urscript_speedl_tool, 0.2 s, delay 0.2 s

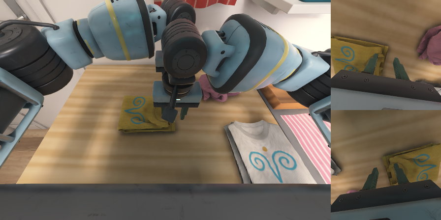R 25 313 199, -1 100 1, -100 -1 0, 44. L 25 313 337, 0 100 0, 100 0 1, 44. Base. Head 0 55. Camera 405, 0 82 57, 100 0 0

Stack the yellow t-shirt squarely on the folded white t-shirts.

speedl(in_tool([0.000, 0.072, 0.041, 0.00, 0.00, 0.00]), a=5) # right
rq_move(152) # right
speedl(in_tool([-0.006, -0.073, 0.039, 0.00, 0.00, 0.00]), a=5) # left
rq_move(154) # left
set_base([0.000, 0.000, 0.00])
set_head([0.00, 0.00])
